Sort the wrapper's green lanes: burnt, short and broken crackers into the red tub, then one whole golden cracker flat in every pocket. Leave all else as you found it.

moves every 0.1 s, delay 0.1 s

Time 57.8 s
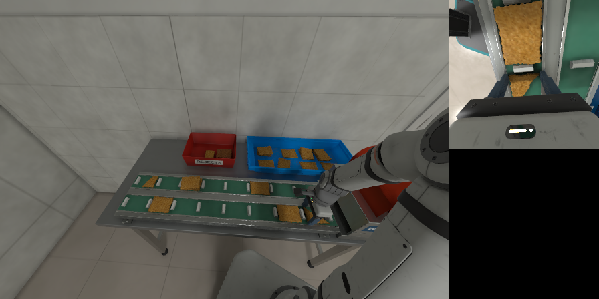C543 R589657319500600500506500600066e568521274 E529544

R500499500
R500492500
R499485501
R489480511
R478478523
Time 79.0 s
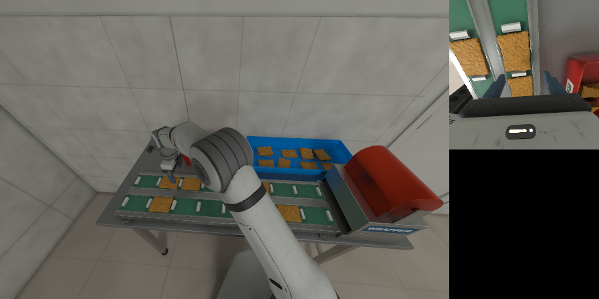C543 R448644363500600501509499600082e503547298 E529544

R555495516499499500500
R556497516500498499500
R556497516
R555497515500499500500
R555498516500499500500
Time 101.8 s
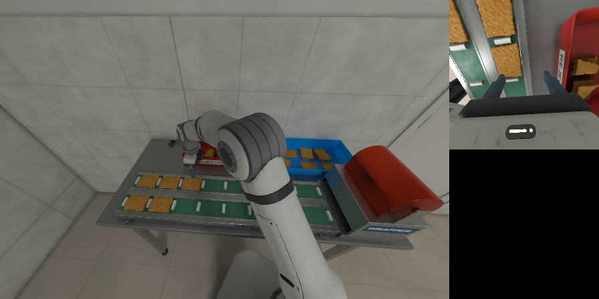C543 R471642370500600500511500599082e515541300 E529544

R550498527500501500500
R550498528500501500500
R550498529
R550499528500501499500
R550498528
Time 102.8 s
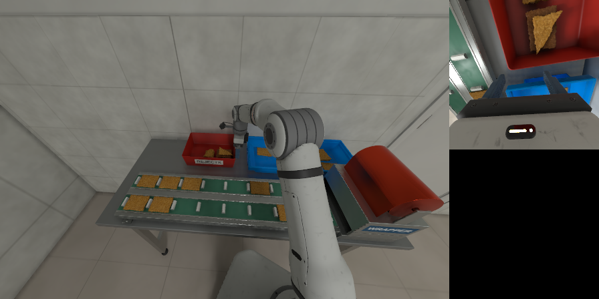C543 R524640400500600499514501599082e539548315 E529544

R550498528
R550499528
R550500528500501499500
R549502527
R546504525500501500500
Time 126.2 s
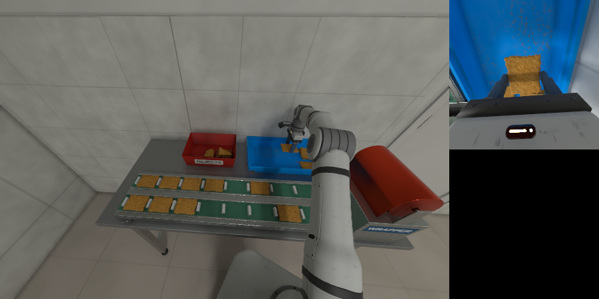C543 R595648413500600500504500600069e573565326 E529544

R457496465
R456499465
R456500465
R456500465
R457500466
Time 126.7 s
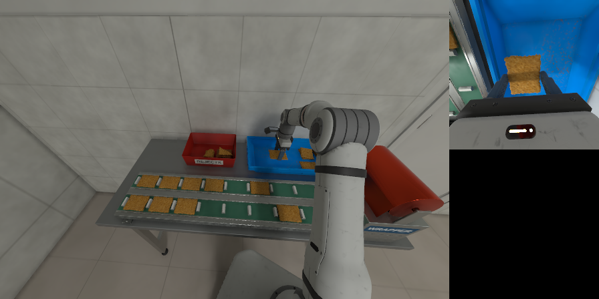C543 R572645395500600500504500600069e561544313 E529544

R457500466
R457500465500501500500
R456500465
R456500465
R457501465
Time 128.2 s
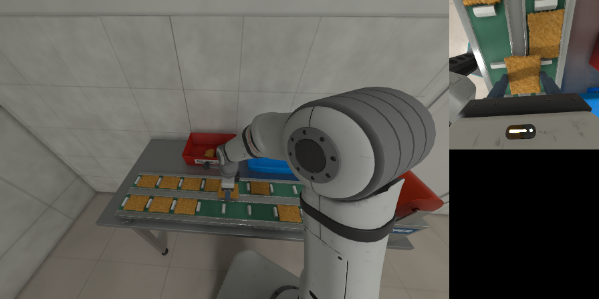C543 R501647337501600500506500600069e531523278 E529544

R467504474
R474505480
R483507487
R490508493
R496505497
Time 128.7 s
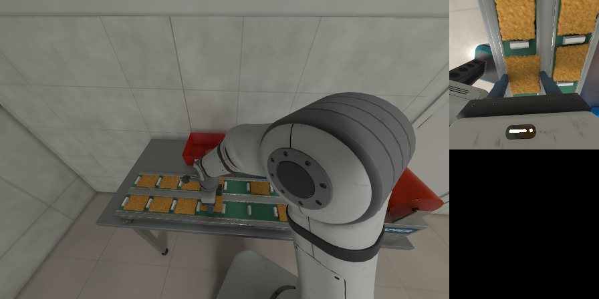C543 R487649326501600500506500600069e526523276 E529544

hold
hold
hold
hold
R500505500
R500510500
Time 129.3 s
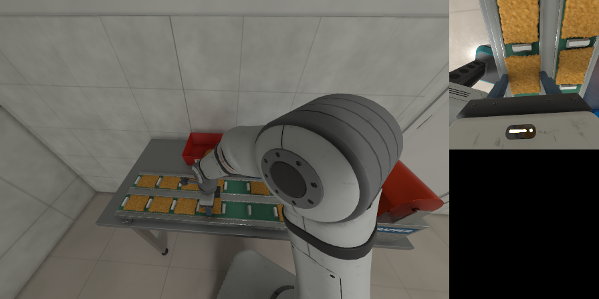C543 R486651326500600500506500600069e524524277 E529544

R500513500
R501512500
R501509500
R500506500501500500513
hold
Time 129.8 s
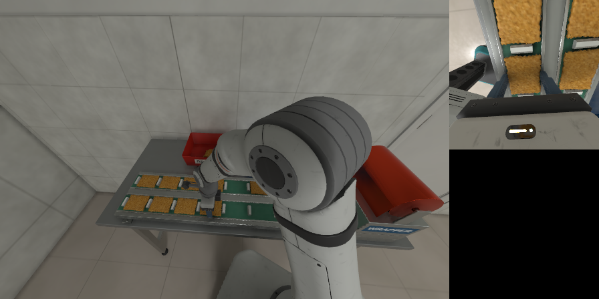C543 R486657326500600500506500600069e522526279 E529544

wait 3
R500500500
hold
hold
R500492500
R504484502
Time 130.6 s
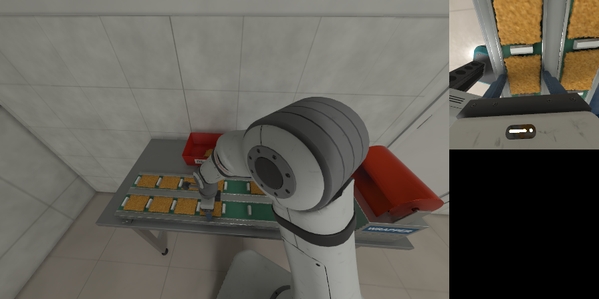C543 R486657325500600500506500600082e522526279 E529544

R518482509
R534486517
R545491522
R549494524499501500500
R551496525
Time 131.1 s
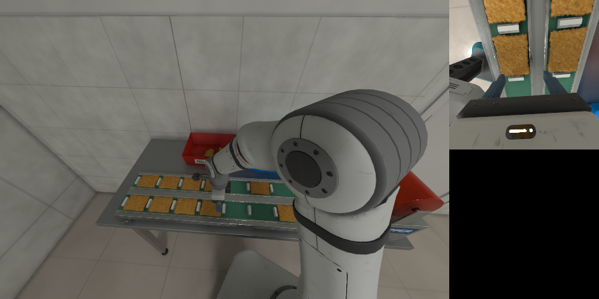C543 R499650332500600500506500600082e530523278 E529544

R551497525500500500500
R551497525
R551497525
R552498525
R552498525
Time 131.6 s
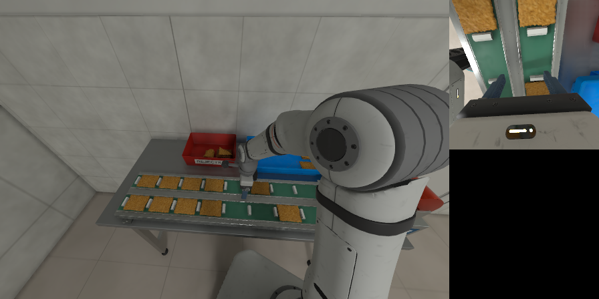C543 R528648347499600500506500600082e544523284 E529544

R551497525
R551497526
R551498526
R551498525
R551498525
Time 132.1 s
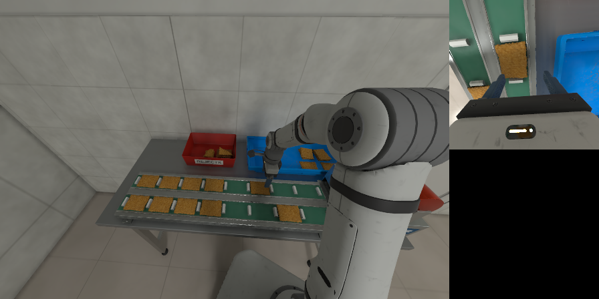C543 R553647359499600500506500600082e552526290 E529544

R551498525
R551498526
R551497526
R551497525
R551497525
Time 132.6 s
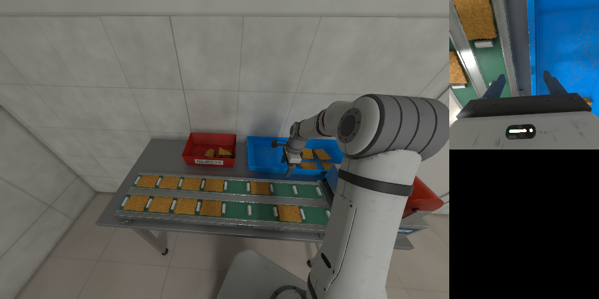C543 R580645373500600500506500600082e564533299 E529544

R551498525
R551498525
R549499524
R546500523
R539502520
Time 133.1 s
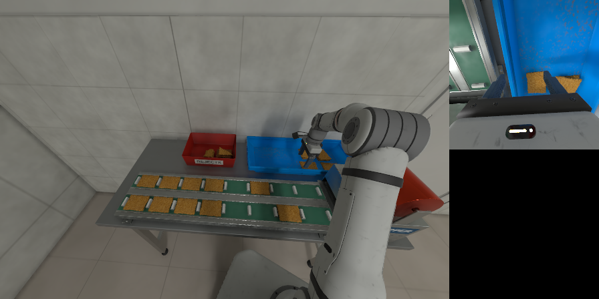C543 R609644387500600500506500600082e580547310 E529544

R532504515
R521506510
R511507505
R504505502
hold
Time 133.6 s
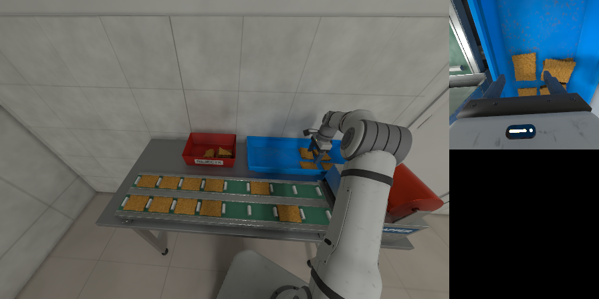C543 R622647393500600500506500600082e586555315 E529544

R500499500
hold
hold
hold
R501507500
R503515500
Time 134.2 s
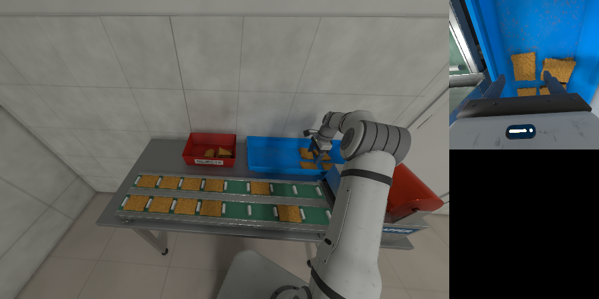C543 R622648394500600500506500600082e586555315 E529544

R505525499
R506531499
R504531499
R502527500500500500497
R500519500
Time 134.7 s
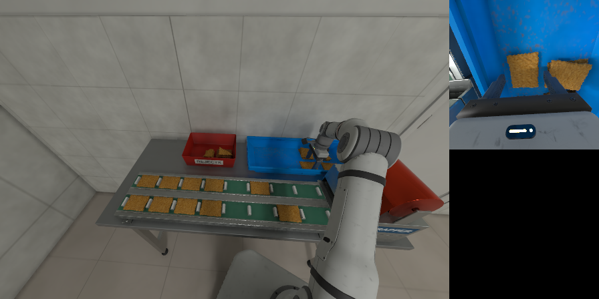C543 R624661393500600500506500600082e588561318 E529544

R500512500
R500505500501500500497
hold
R500500500500500500497
hold
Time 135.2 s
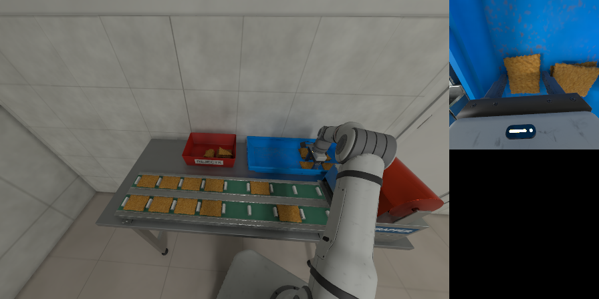C543 R624666394500600500506500600073e589563319 E529544

R500500500500500500497
hold
R500499499500500500497
hold
hold
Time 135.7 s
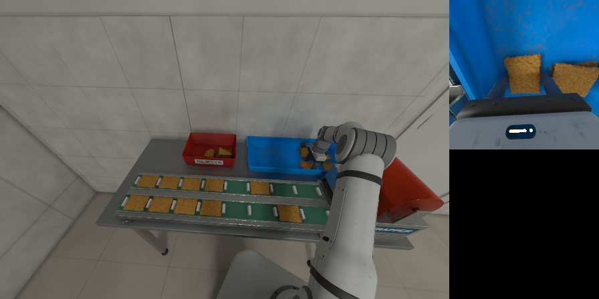C543 R624666393500600500506500600069e589564319 E529544

hold
R500491500
R499481500
R497466499
R493456497
R483453493
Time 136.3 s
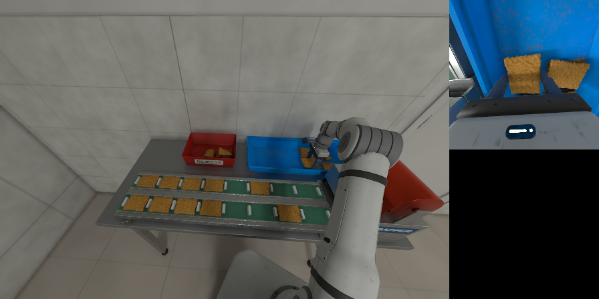C543 R623653393500600500506500600069e587557316 E529544

R472458488
R459474484
R451491480
R447502479
R446504479
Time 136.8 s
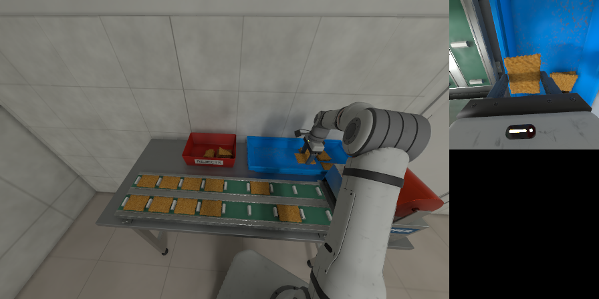C543 R601642384500600500506500600069e574541306 E529544

R446504479
R446503479
R446503480
R445503481
R445502481
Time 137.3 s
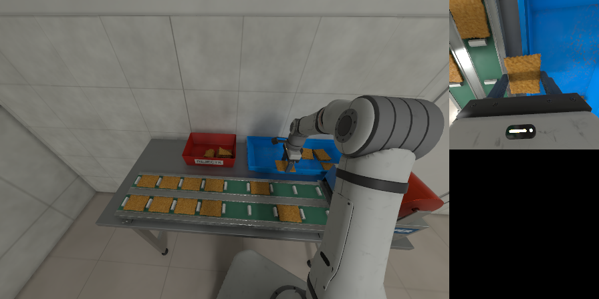C543 R572644373500600500506500600069e561532298 E529544

R445502481
R446502480
R446502480
R446502481
R446503481
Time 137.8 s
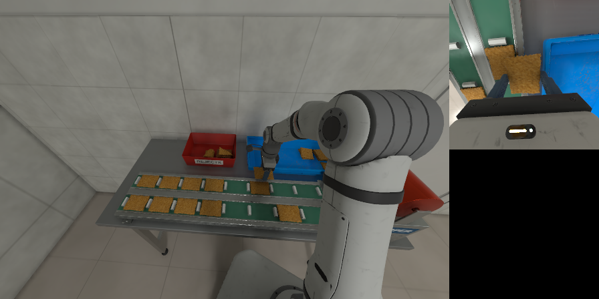C543 R543646363500600500506500600069e548527292 E529544

R447503482
R450504483
R457505485
R466507488
R478508493
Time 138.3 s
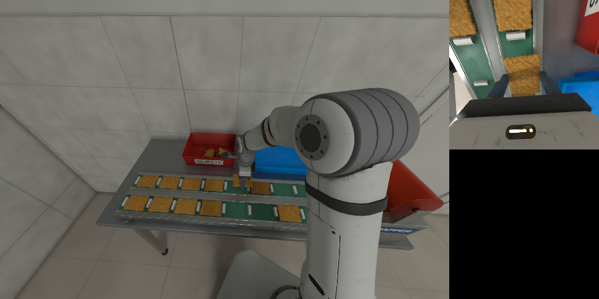C543 R519648354500600500506500600069e538527289 E529544

R488508496
R496505498
R499502499
hold
hold
hold
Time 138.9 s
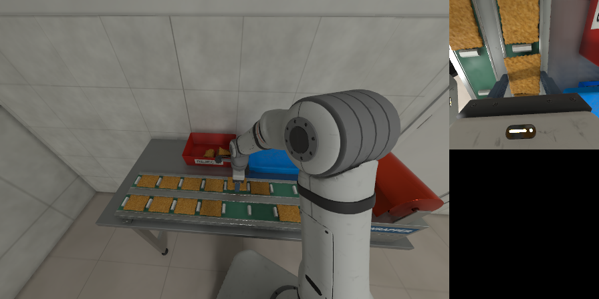C543 R516651353500600500506500600069e536527290 E529544

R500505500
R501510500
R501513500
R500512500
R500509500
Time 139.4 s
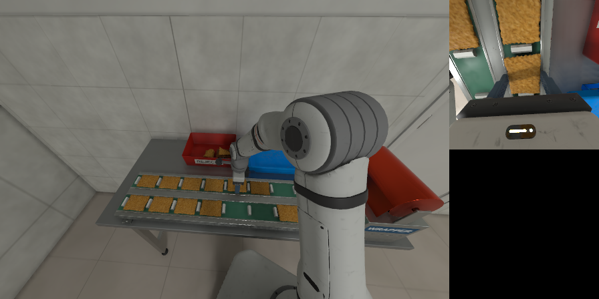C543 R516656353500600500506500600069e535529293 E529544

R500506500500500500513
hold
hold
hold
hold
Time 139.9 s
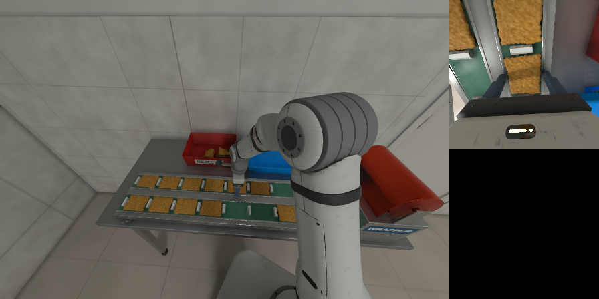C543 R516657353500600500506500600082e535530294 E529544

hold
R500492500
R503484502
R516480509500498500500
R531480516500496500500
R542482522500494500500
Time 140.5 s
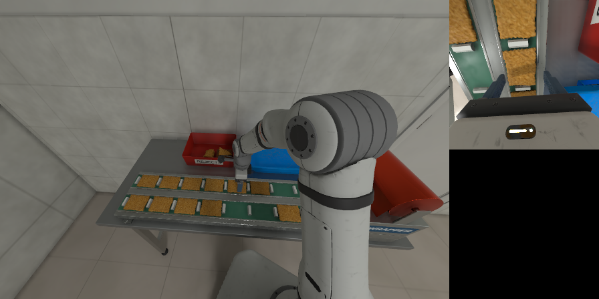C543 R521651356500600500504500600082e538528291 E529544

R546484525500492500500
R548487526500491500500
R548488526500490499500
R548488525500490499500
R548488525500491500500
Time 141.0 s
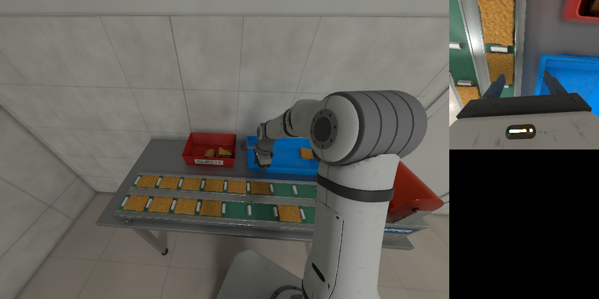C543 R548642370500600500487500599082e550529295 E529544

R549488526500491500500
R549488526500491499500
R548488526500491499500
R548488526500491500500
R548488526501491500500
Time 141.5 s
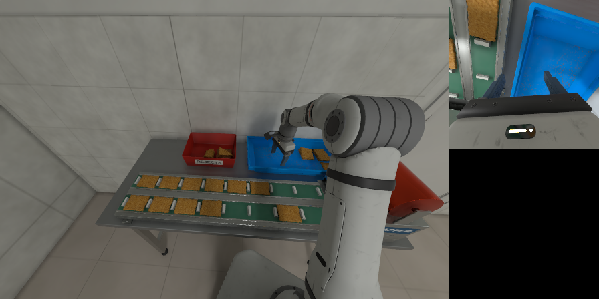C543 R574636384500600499470500595082e561535303 E529544

R548488525501491500500
R549488522500491500500
R551487519500491499500
R553487513500490499500
R553486506501490500500
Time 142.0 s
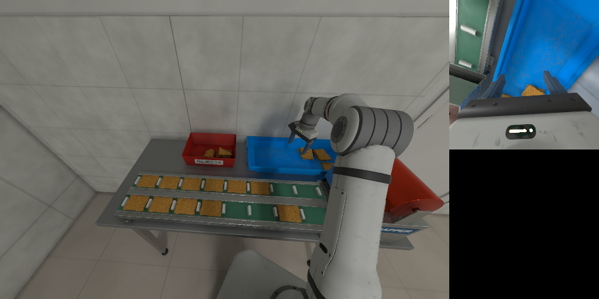C543 R597630395500600500456500590082e571543309 E529544

R553485499501491500500
R553484493500491500500
R552485486500491500500
R551486482500491500500
R550485479500491499500
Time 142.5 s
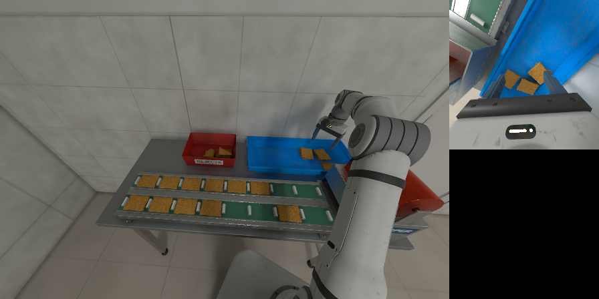C543 R626622392499600500441499581082e584549310 E529544

R549485478500491499500
R549485478500491500500
R550485478500491500500
R550486478500491500500
R549486478500491500500
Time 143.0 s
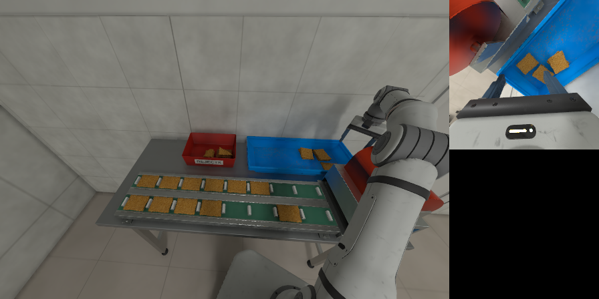C543 R655613379499600500427499568082e600553305 E529544

R548487479500491499500
R545489480500492499500
R538493483500494500500
R531496486500496500500
R521501490
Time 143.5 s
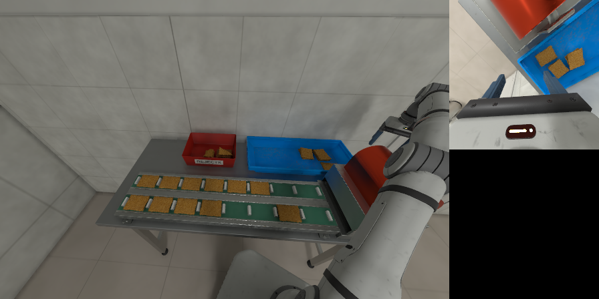C543 R677608370500600500419499558082e613566304 E529544

R512504494
R505504497
hold
R499500500500499500500
hold
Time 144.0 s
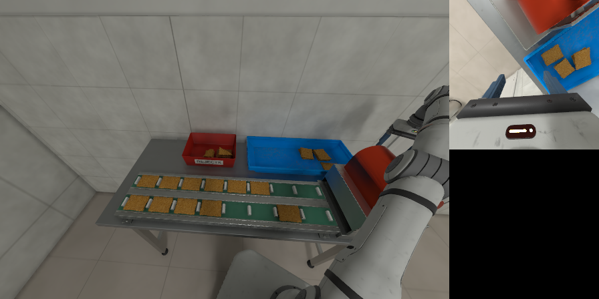C543 R680610368500600500418500557082e615568304 E529544

hold
R500499501 B500500501
B502500509
R500500500 B505500525
R499501501 B507501546
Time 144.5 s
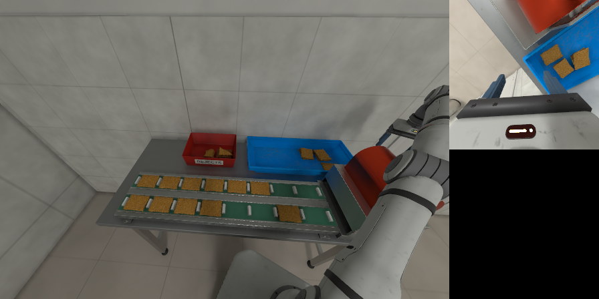C543 R680609368500600500418500557082e615569304 E529544

R498500501 B510502565
R498500502 B512503578
R499500501 B512505584
B513508583
B514511569
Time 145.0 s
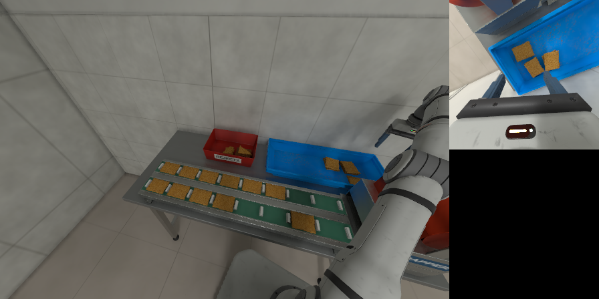C543 R679609369500600500418499557082e617569302 E529544

B510512548
R502500498 B505514526
R501499497
R503499496
hold
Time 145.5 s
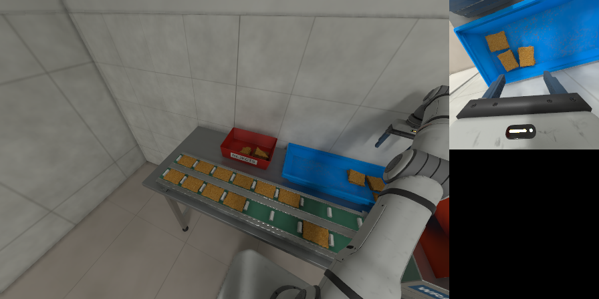C543 R680610368500600500418500557082e615569304 E529544

R499500500
hold
hold
hold
hold
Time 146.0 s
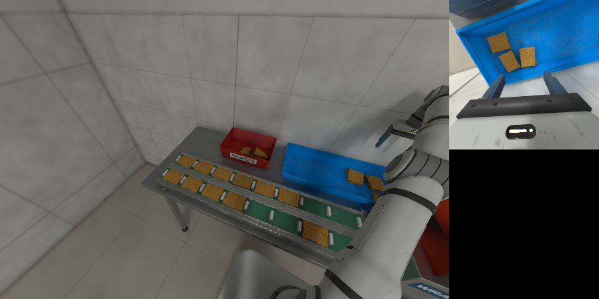C543 R680610368500600500418500557082e615568304 E529544

R499506500 B500500500
R498513501
R497524503
R496533503
R495541504
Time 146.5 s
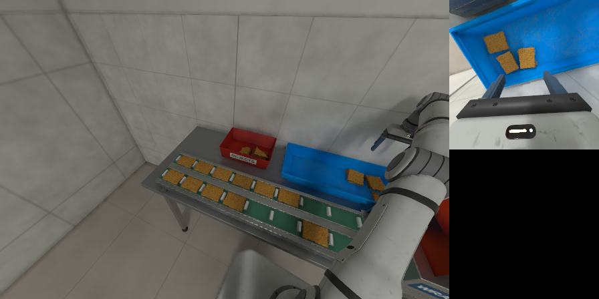C543 R679619369500600500418500557082e614566304 E529544

R495546505
R495544504
R495539503
R496533503
R497527503
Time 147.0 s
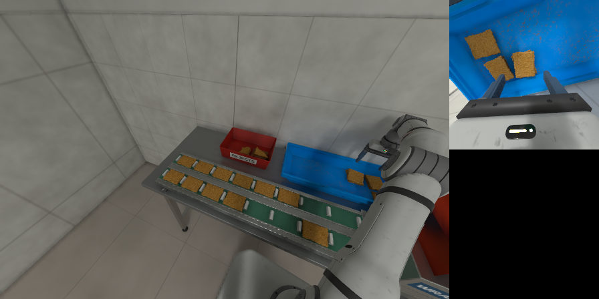C543 R677641372500600500418500557082e613568305 E529544

R498518502
R498511501
R499505501
hold
hold
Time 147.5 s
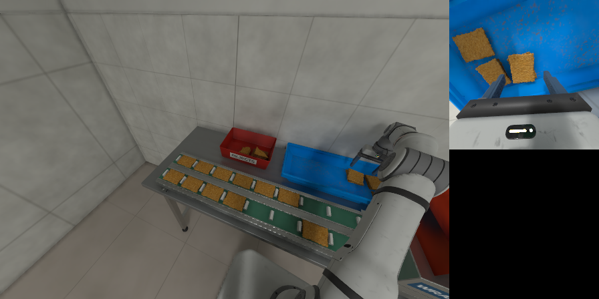C543 R676647372500600500418500557082e614569306 E529544

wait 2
R501506500500501500497
R502513500
R503521500
R504526500
R503526500
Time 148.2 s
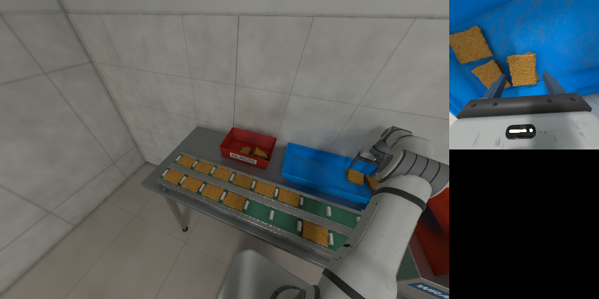C543 R677655373500600500418500558079e615573307 E529544

R502523500
R501515500
R500509500500499500497
R500504500
R500502500
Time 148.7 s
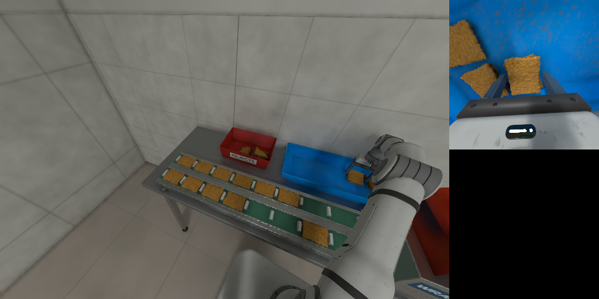C543 R678663373500600500418500557076e616577308 E529544

R500501500500500499497
hold
R500499500500500500497
hold
R500500499500500500497
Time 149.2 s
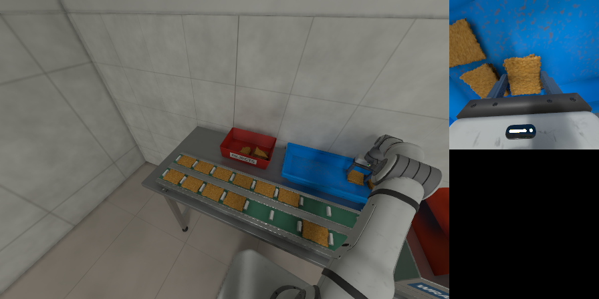C543 R678663373500600500418500557070e616577309 E529544

hold
hold
R500492500
R499483500500501500500
R493471498500504500500
